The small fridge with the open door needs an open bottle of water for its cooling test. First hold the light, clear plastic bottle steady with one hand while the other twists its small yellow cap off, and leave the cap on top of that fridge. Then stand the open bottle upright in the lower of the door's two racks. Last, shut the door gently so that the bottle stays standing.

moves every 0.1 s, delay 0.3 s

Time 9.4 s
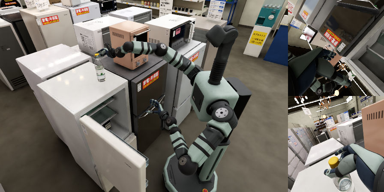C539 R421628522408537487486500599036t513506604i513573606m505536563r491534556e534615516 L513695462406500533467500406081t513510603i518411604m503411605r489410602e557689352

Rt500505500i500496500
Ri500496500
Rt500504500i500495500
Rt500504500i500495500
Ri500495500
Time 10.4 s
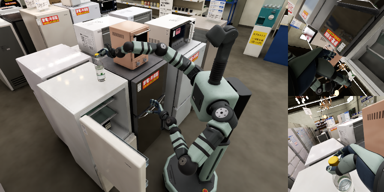C539 R421629522408538486485499599019t513517604i513560606m505536563r491534556e534615517 L513695461406500533467500406081t513510603i518411604m503411605r489410602e557689352

Rt500507499i501491498
Rt502525492i504476490m500500498r500500498
Rt504540481i507465478m500500497
Rt505543477i508463475r500500497
Rt505543477i508464476m500500498
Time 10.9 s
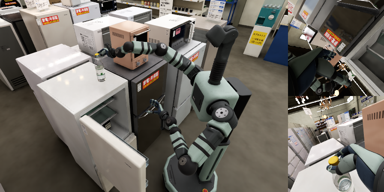C539 R421628522408538487485499599014t513518605i513554606m505536562r491534556e534615517 L513695461406500533467500406081t513510603i518411604m503411605r489410602e557689352

R504496498i507466477m500501498r500500498
R506494497t504541478i507466478r500500498
R509491494500498500500m500500498r500500498
R512491493500495500500
R517489490500491500500r500501498
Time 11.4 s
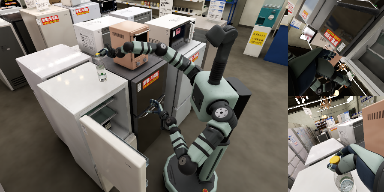C539 R421628522408538487485499599009t515523604i514549604m505539555r491534552e534615517 L513695462406500533467500406081t513510603i518411604m503411605r489410602e557689352

R521489487500488500500
R526489483500484500500
R530491479500481500500m500498500r500501498
R534493476500477500500e525503540
R536495474500475500500e525509540
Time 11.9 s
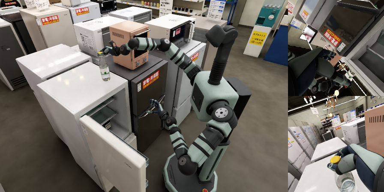C539 R429624516411538474472499596008t515523604i514548604m505540553r491535549e541610525 L513695462406500533467500406081t513510603i518411604m503411605r489410602e557689352

R537497473500474500500
R537498472500474499500
R537502472500474499500
R537506471500474500500
R536512472500475500500
